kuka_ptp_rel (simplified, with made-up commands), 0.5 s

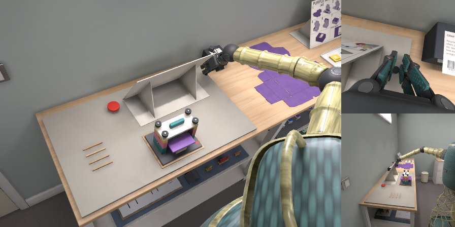R joints 109 74 49 82 -87 -37 22, 813 -723 78, 53 -2 -85, -20 -97 -11, 17. Torso joints 726. Base. Camera 130 248 1097, 43 -46 -78, -65 -76 10

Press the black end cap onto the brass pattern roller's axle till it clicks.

PTP_REL {A1 6.00, A2 4.09, A3 -1.20, A4 5.96, A5 2.23, A6 -12.77, A7 11.75}
GRIP(8.3)
